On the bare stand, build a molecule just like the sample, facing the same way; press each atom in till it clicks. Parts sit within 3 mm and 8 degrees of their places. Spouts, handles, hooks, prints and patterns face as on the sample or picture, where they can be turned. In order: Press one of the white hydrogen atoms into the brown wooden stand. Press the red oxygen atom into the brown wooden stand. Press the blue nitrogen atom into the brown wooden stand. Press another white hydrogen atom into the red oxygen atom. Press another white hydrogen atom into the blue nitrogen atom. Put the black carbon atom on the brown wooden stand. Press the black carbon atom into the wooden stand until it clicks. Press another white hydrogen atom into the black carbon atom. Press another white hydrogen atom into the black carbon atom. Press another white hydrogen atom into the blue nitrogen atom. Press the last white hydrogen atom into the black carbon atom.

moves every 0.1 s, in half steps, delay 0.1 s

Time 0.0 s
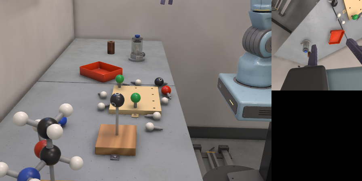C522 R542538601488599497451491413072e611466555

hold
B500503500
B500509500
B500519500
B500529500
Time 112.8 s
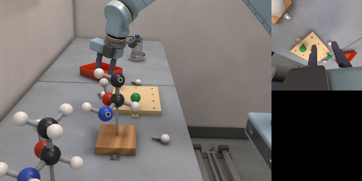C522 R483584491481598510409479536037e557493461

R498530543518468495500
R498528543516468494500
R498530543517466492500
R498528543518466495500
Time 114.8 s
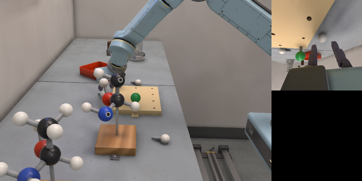C522 R481608525475589538417500445037e547509475

R490530514
R488534513
R488530511
R493524508
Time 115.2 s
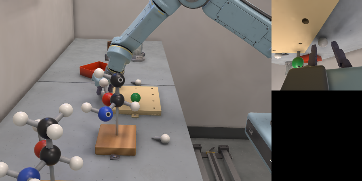C522 R479615528475589537417500445037e544515477

R494514505
R495510503
R496506501
hold
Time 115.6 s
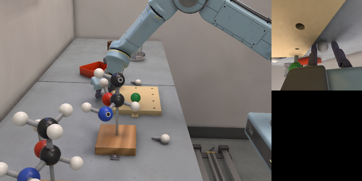C522 R478617529475589538417500445037e542517478

hold
R500498500500500500463
hold
hold
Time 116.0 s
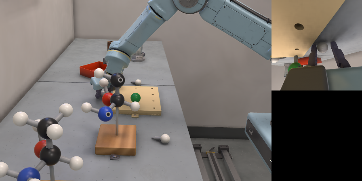C522 R478617528475589538417500445026e542517478

hold
hold
hold
hold
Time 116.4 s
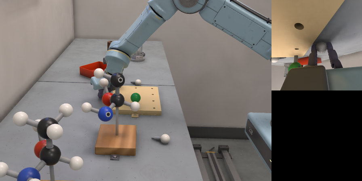C522 R478617529475589538417500445024e542517478

hold
R497486489
R495470474498502501500
R500458448494504505500
R510454428492506506500
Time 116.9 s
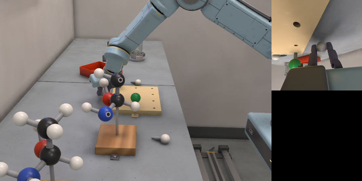C522 R478611523474590536416497446024e544512475

R517448411491506508500
R521446404490506507500
R521446404490506507500
R523444407490506507500e542444441
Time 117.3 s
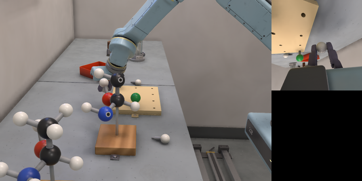C522 R481600503470590531414488450024e552499463

R524440409490506507500
R526436412490508507500
R527432414490508507500
R528428417491506508500
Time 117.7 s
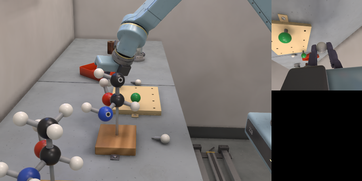C522 R487586484465590526413479456024e563487452

R530426419491506508500
R530428419491506508500
R532432418490506507500
R533440414490506507500
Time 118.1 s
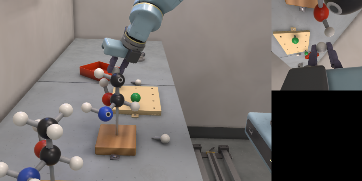C522 R493571466461589521413471462024e578478444

R532452409491506508500
R535464402491506508500
R534476395491506508500
R531492401492506506500
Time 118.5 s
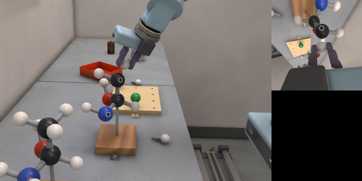C522 R501562444456588517413462468024e591473437

R522508417e519502456
R513518435
R500524465499500502500
R490524493
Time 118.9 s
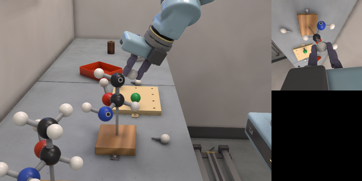C522 R503565431455588516413460470024e592474429

R493516504
R498506501
R500500500
hold
hold
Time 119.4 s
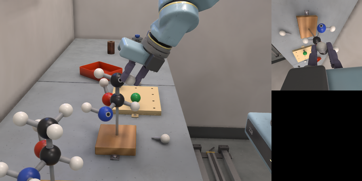C522 R502567431454588516413460470024e591475429

hold
R497500503502502499500
R496500507504504499500
R495502509
R495504509
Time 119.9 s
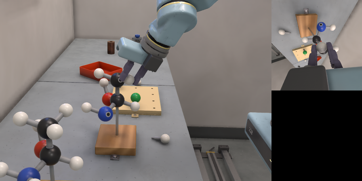C522 R501568432455587518413461471024e590475428

R495504511
R495504511
R495504511
R493506510
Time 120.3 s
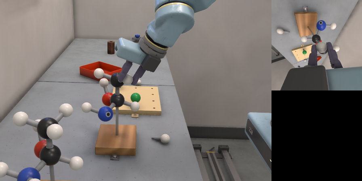C522 R500568434455587518413461471024e588476429

R493504510
R493504510
R493504510
R492506514
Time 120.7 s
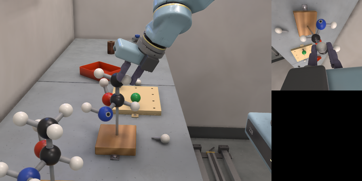C522 R500569435455588518413461471024e587476429

R489508516500502500500
hold
R493504510
R497502503
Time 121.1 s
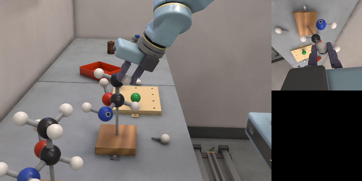C522 R500569435455588517413461470024e587476430

R498500499
R501500498
R501500498
hold
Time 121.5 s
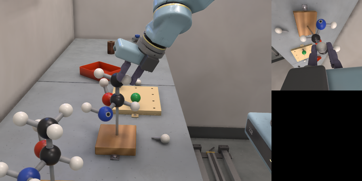C522 R500569435455587518413461471024e588476429

hold
R501500498500502500512
hold
hold
R498498499
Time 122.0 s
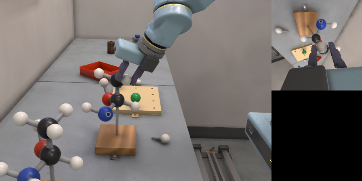C522 R500569435455587518412461471037e588476429

R500498500
R504498501
R514494502500498500500
R526486503502496499500
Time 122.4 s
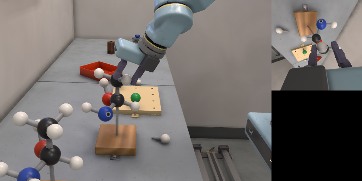C522 R501569435455588518413461471036e589475429

R541484503506494495500
R560492503509490492500
R568516509511486491500
R569546520512484487500
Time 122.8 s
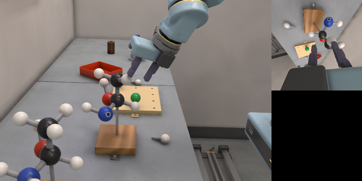C522 R513568436458588520413467463036e597471432

R563572527515482485500
R554584528515480485500
R551590525515480485500
R546594522515482485500
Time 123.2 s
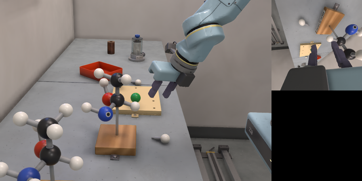C522 R524582441464590523416479449036e595473429

R541592516514482487500
R534584512512484489500
R524570509507490492500
R514552508503494497500
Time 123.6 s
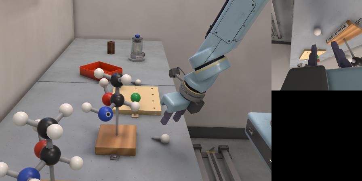C522 R533603445469591528422493437036e583485411

R507530506
R501512502
hold
hold
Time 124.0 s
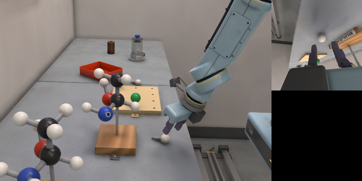C522 R533607445469591528423493436036e580489407

hold
R494510505501500498500
R491524510
R486534513
R486534513
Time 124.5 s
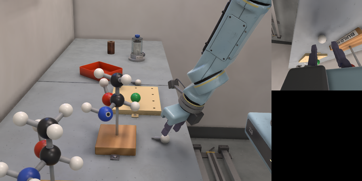C522 R532610447470591528423494436036e575494405

R488532511
R491526508e475526493
R493516504e484516497
R493510502e490510497
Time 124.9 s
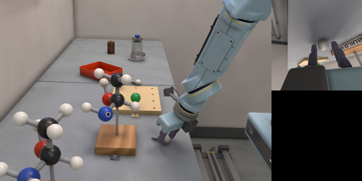C522 R530617449470591528423494437036e570499403

R496504499e496504499
hold
hold
R498500499500500500463
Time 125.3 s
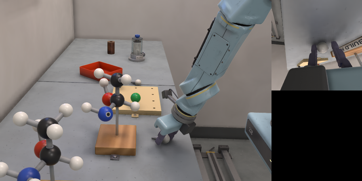C522 R529617449470591528423494436036e569500403

hold
R500500500
hold
hold
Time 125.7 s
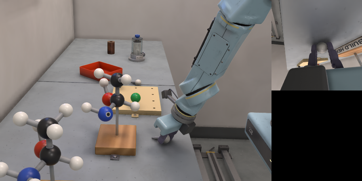C522 R529617449470591528423494436025e569500403

hold
hold
hold
R498486493498504501500
R492472483493510504500
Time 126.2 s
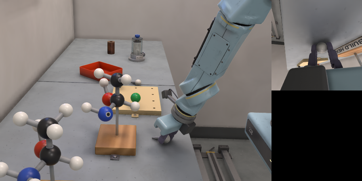C522 R529617449470591528423494437024e570499404

R477468471488518507500
R461472462485524508500
R451472453483526510500
R449470448480528513500
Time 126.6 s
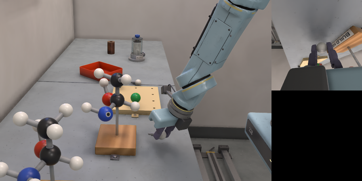C522 R523611442468592524415484450024e572491413

R451466446478528512500
R453458445478530510500
R459454448480530511500
R458452450480530511500
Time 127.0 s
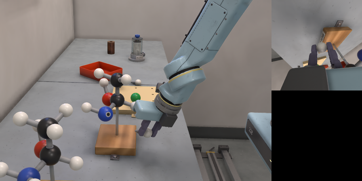C522 R512603431465592517409470473024e574487419

R455452454480528511500
R452452459480528513500
R452454463480528511500
R455460468483524510500
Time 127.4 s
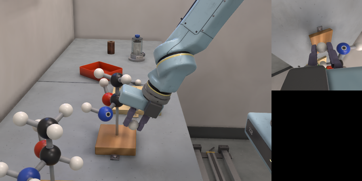C522 R502592421460591511409460498024e576485421

R462472481488518507500
R472484490493510504500
R484492497
R496498501499502502500
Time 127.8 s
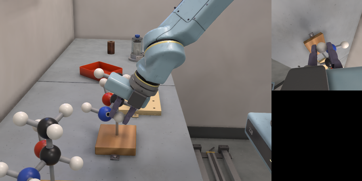C522 R495587418457590509411456512024e575485421

hold
hold
R498500501501502498500
R494502505502504499500
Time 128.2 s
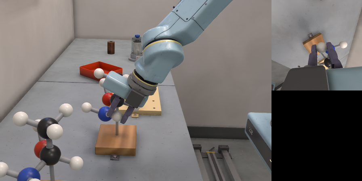C522 R495587418457590509411456513024e575485421

R493504508
R495504509
R495504511
R495504511
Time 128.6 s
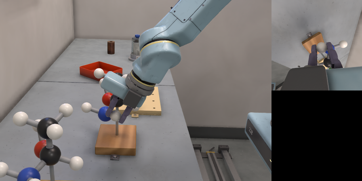C522 R494587420457590511411456514024e574486421

R493504510
R493504510
R493506510
R495504511
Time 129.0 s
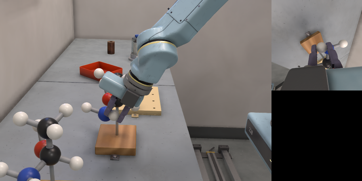C522 R492588422457590511411456514024e573487422

R492506512
R492508514
R491508516
hold
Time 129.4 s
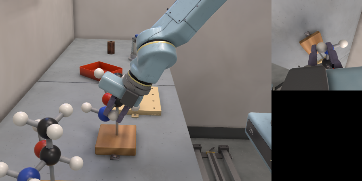C522 R492588422457590510411456513024e572486423

R493506508
R497502503
R500500500
R501500498
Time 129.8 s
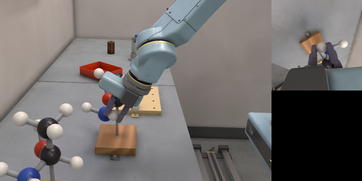C522 R492588422457590510411456514024e573486423

R501500498
hold
hold
R501500498500502500512
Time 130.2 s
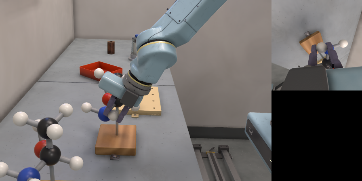C522 R492588422457590511411456514024e573487422

hold
R500500500500500500500
hold
R502498501
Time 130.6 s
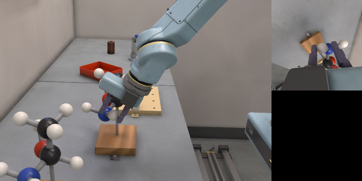C522 R493588422457590511411456514037e573487422

R504498499
R511490499
R515476500
R523452500e540474505
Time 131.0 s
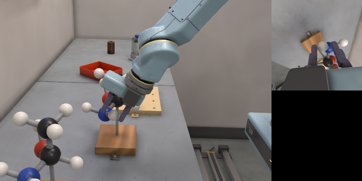C522 R494586422457590511411456514037e575485423

R530430503e556462514
R538418511
R539416530
R536434548502498499500
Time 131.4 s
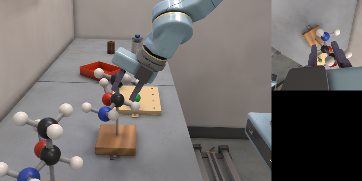C522 R502570425457590511411456514037e589476429

R527458566507494498500
R520484583509490496500
R515502600514486496500
R511514607516482494500
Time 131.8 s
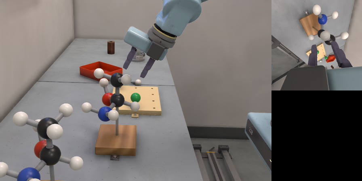C522 R507564442458590514410457505037e594471438

R506522610516480494500
R504530609516482494500
R505534606518482495500
R503538603516482494500
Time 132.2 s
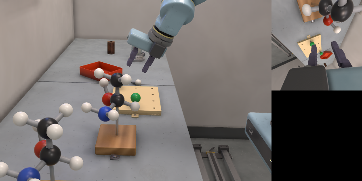C522 R509570465460590519408462487037e590472446

R502540602516482494500
R501544604516482496500
R502544601516482496500
R504546601516482494500
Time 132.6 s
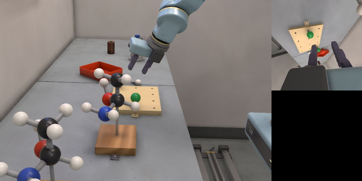C522 R510580487461589525410468470037e582475456

R502546601516482494500
R504546601516482496500
R506546602518482497500
R508544602518482495500
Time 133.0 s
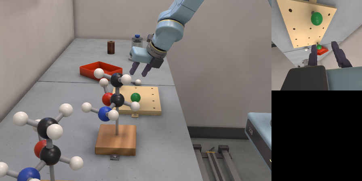C522 R511590509460587530414477454037e573481467

R508540600516482494500
R512538603516482496500
R512536603516482496500
R514534604516482496500e482536568
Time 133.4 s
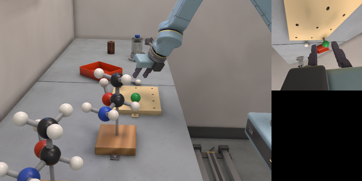C522 R514598531460584535421487441037e567489479

R515532606516482496500e488538571
R516530604516482496500e491538566
R513528593516484496500e493538558
R509524576511488497500e494534548
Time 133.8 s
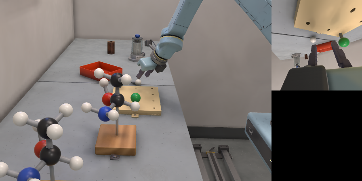C522 R517604551458582539428496431037e565495491

R502520551507492498500e492526533
R498514529e493518519
Re496508507
hold
